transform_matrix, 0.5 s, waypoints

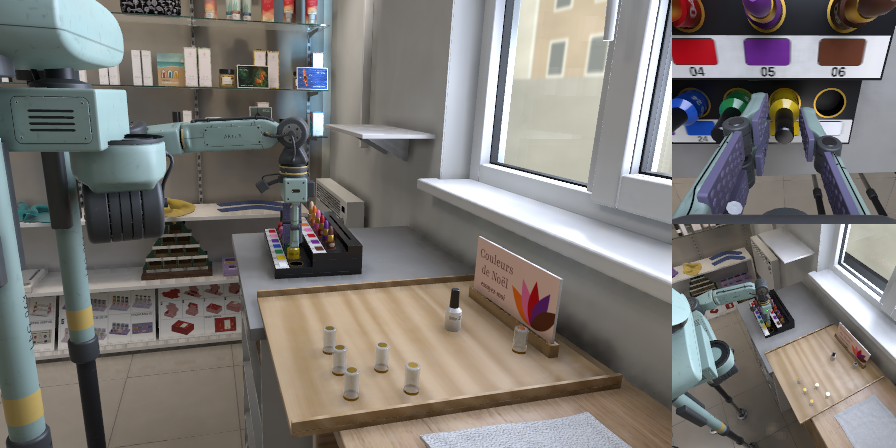R 530 309 73, 0 0 -100, 0 -100 0, 26. Base. Camera 390 -801 402, 21 95 -25, 98 -21 2
matrix: 1.000 0.001 -0.001 0.530 0.001 -1.000 -0.001 0.309 -0.001 0.001 -1.000 0.073; gripper: 0.026
base: 0.000 0.000 0.000

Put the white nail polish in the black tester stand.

matrix: 1.000 0.000 0.000 0.530 0.000 -1.000 -0.002 0.309 0.000 0.002 -1.000 0.087; gripper: 0.032
